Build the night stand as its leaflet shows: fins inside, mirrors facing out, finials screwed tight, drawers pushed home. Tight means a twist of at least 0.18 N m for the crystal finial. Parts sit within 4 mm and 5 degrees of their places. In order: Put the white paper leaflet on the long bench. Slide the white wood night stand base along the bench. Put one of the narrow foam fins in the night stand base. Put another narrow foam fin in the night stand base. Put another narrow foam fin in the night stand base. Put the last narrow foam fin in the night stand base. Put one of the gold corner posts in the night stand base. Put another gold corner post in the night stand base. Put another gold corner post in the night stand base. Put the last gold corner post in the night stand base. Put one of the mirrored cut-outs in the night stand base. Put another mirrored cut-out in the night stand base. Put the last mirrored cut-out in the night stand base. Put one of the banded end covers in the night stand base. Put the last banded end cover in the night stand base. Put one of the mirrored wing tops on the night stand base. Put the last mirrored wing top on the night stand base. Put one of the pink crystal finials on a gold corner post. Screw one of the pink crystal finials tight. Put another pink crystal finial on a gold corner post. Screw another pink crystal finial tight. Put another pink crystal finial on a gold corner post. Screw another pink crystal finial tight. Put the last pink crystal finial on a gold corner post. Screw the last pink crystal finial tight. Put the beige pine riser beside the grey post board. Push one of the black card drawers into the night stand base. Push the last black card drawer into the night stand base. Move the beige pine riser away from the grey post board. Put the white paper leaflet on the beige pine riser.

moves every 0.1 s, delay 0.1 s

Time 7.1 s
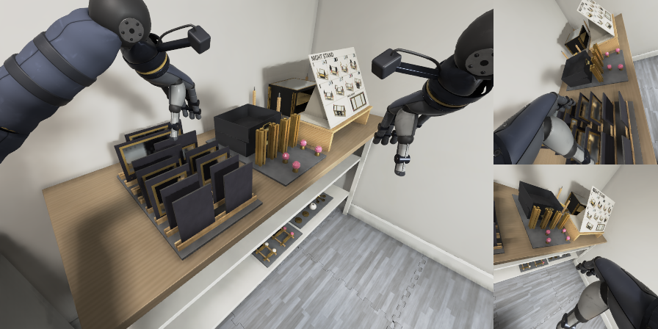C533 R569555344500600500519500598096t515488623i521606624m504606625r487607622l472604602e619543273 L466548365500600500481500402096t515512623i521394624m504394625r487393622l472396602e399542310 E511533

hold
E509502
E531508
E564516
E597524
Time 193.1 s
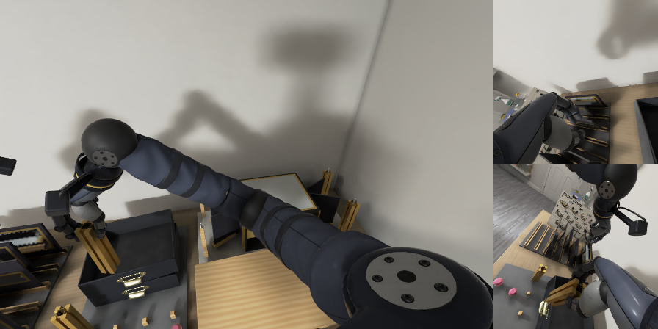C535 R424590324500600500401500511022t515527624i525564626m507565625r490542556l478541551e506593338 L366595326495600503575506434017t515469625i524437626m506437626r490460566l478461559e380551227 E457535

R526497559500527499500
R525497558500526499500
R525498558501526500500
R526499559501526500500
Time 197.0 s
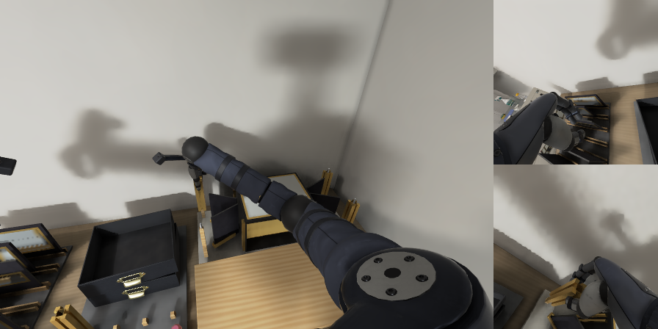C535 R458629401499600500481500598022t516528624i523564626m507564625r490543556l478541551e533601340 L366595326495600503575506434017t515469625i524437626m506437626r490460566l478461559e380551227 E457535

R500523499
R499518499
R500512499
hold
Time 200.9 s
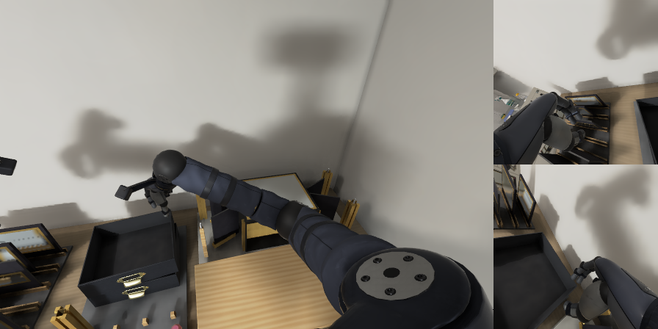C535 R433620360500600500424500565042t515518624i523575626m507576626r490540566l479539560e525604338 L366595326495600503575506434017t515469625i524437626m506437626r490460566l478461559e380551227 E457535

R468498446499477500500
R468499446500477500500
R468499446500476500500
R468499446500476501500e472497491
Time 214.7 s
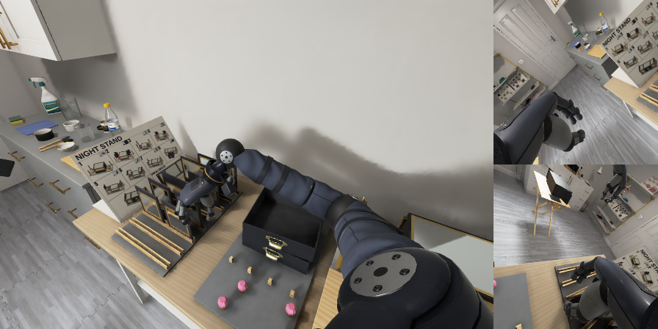C535 R466622358501600501402501480043t515518624i523575626m506575626r490540566l479539559e558598339 L365595325495600503575506434017t515469625i524437626m506437626r490460566l478461559e380551227 E457535

B500500558
L501499501 B500500550
B500500542
L501500501 B500500533
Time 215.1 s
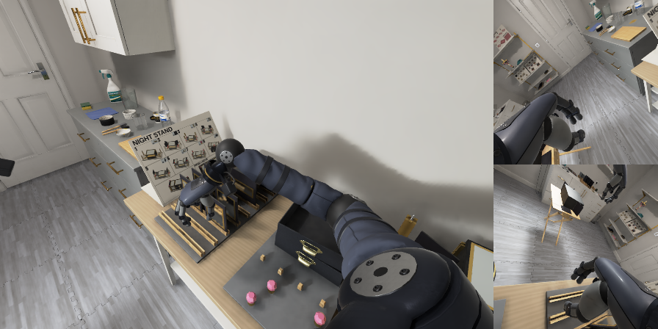C535 R466622358501600501402501480043t515518624i523575626m506575626r490540566l479539559e557598340 L365595326495600503575506434017t515469625i524437626m506437626r490460566l478461559e380551225 E457535

R502500501 B500500524
L502500501 B501500515
R502500501
B506500501
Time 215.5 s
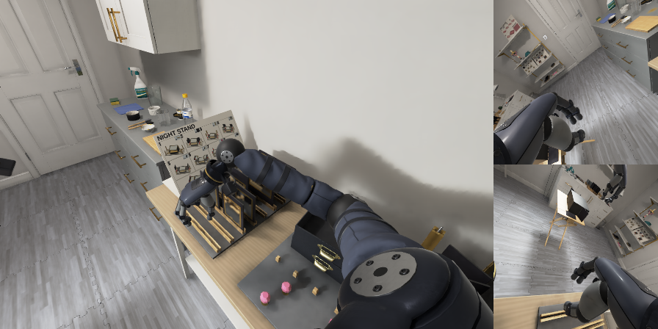C535 R466622358501600501402501479043t515518624i523575626m506575626r490540566l479539559e559598340 L366595326495600503575506434017t515469625i524437626m506437626r490460566l478461559e380551227 E457535

B515500499
B525500500
B535500500
R497502502 L497503503 B544500500
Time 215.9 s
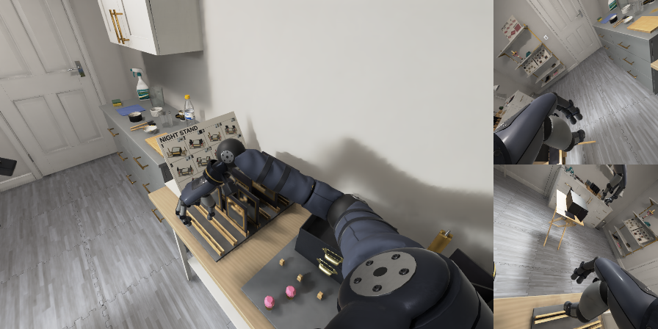C535 R466622359501600501402501480043t515518624i523575626m506575626r490540566l479539559e556598342 L366595326494600503575506434017t515469625i524437626m506437626r490460566l478461559e378552229 E457535

B551500500
B557500501
B562500501
B565500501
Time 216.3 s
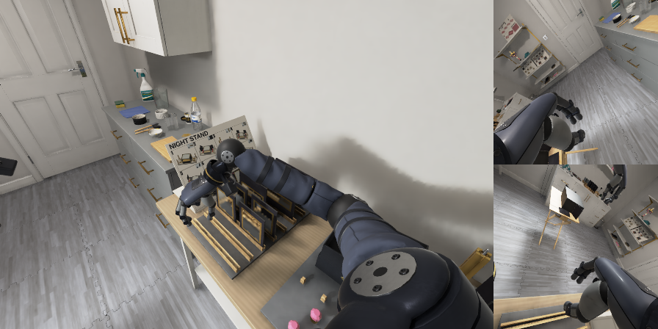C535 R466622358501600501402501480043t515518624i523575626m506575626r490540566l479539559e556598342 L366595326495600503575506434017t515469625i524437626m506437626r490460566l478461559e377551230 E457535

B566500500
B566500500
B565500500
B562500501
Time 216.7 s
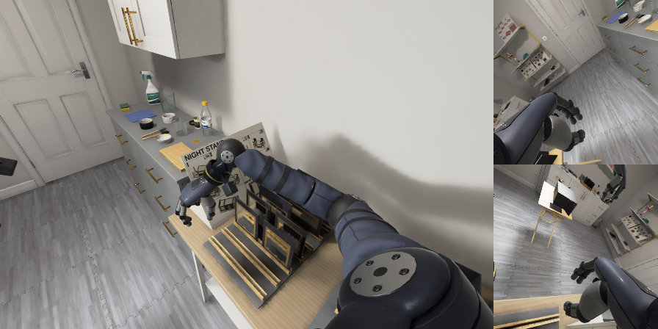C535 R466622358501600501402501480043t515518624i523575626m506575626r490540566l479539559e559598339 L366595326495600503575506434017t515469625i524437626m506437626r490460566l478461559e380551227 E457535

B557500500
B550500500
B543500500
B534500501
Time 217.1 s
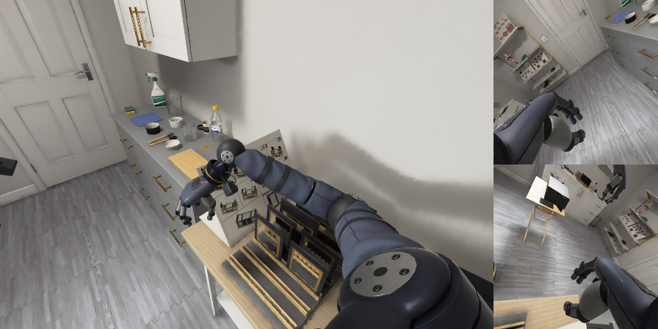C535 R466623358501600500402501480043t515518624i523575626m506575626r490540566l479539559e558598340 L366596326495600503575505434017t515469625i524437626m506437626r490460566l478461559e379551228 E457535

B525500500
B515500500
hold
hold
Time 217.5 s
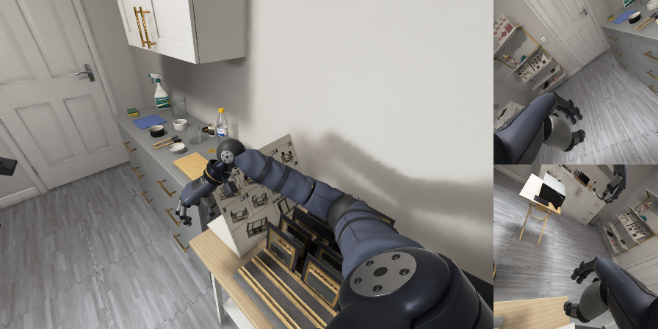C535 R466623358501600500402501480043t515518624i523575626m506575626r490540566l479539559e559598339 L366596326495600502575505434017t515469625i524437626m506437626r490460566l478461559e381551227 E457535

hold
hold
hold
R506498500500497500500t500502500i500497500m500497500
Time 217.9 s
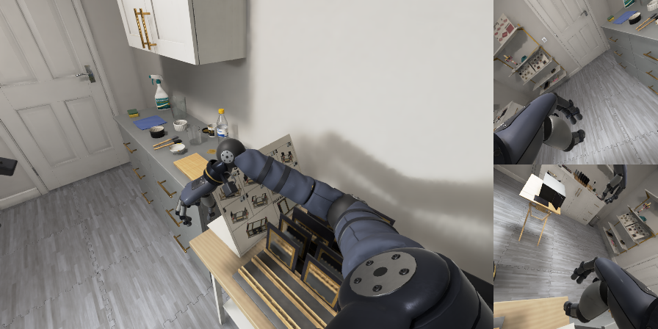C535 R466622358501600501402501480043t515518624i523575626m506575626r490540566l479539559e558598340 L366595326495600503575506434017t515469625i524437626m506437626r490460566l478461559e380551227 E457535

R517496499500494500500t500510500i500489500m500489500
R531495498500492500500t500502500i500498500m500498500
R543495497500490500500t501509498i500495498m500495498r500500499l500500499
R553496497500488500500t500504500i500495499m500495499r500500501l501500500
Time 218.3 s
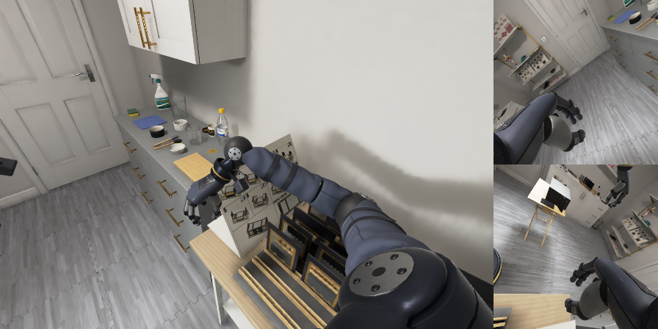C535 R473621358501600501404501472030t515524624i523569626m506569626r490540566l479539559e565596339 L366595326495600503575506434017t515469625i524437626m506437626r490460566l478461559e380551227 E457535

R558498496499486500500t500503500i500495500m500495500r500500501l500500501
R560499496499486500500t500501501m500497501
R559499496499487500500t500499500i500501500m500499500
R547499497499490500500t500509498i500496499m500496498r500500498l501500499e535450487
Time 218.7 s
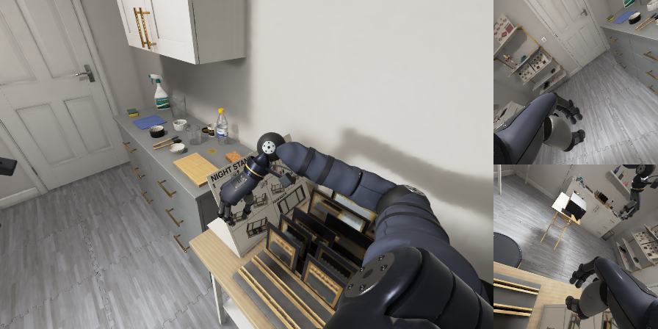C535 R500620356500600501412500453022t515528624i523564625m506564625r490540567l478539560e590579331 L366595326495600503575506434017t515469625i524437626m506437626r490460566l478461559e380551227 E457535

R532499498499492500500t500502500i500499500m500499500r500500499l501500500e521464491
R525499498500493499500t500504500i500499500m500498500l500500499e512494490
R525500498500494499500t501508498i499496499m500496499r500500498l500500498e508521486
R527502498499494500500t500501500i500500501m500500499r500500501l500500501
